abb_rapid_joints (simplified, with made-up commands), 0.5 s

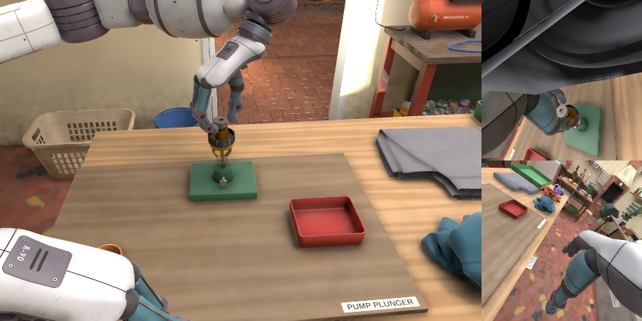R joints 114 55 -55 125 -116 98 -120, 684 -202 215, 0 0 -100, 100 0 0, 119, tips 21 -14 152, 30 130 154, 6 130 155. L joints 136 40 -93 64 130 -112 -110, 794 297 188, 1 -1 -100, 79 62 0, 37, tips 22 -29 153, 33 -86 154, 9 -87 154. Torso joints 284. Camera 812 -402 581, 3 81 -58, 100 -3 0
T_ROB_R: MoveAbsJ [114.1,54.6,-55.1,124.6,-115.9,98.2,-120.4], v10, fine, tool0;
T_ROB_R: g_MoveTo 119.0;
T_ROB_R: Set_thumb [21.3,-13.5,151.9];
T_ROB_R: Set_index [30.0,129.6,153.6];
T_ROB_R: Set_middle [5.7,130.3,154.5];
T_ROB_L: MoveAbsJ [136.1,40.5,-93.2,63.7,130.4,-111.6,-109.9], v10, fine, tool0;
T_ROB_L: g_MoveTo 36.8;
T_ROB_L: Set_thumb [21.9,-29.3,153.2];
T_ROB_L: Set_index [33.4,-86.4,154.3];
T_ROB_L: Set_middle [9.2,-86.6,154.5];
Set_torso [284.3];

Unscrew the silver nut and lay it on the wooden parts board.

T_ROB_R: MoveAbsJ [114.0,54.6,-55.1,124.5,-116.0,98.1,-120.4], v10, fine, tool0;
T_ROB_L: MoveAbsJ [149.6,31.1,-122.4,62.1,135.4,-115.7,-148.7], v300, fine, tool0;
T_ROB_L: g_MoveTo 36.9;
T_ROB_L: Set_thumb [21.8,-28.8,153.2];
Set_torso [285.6];
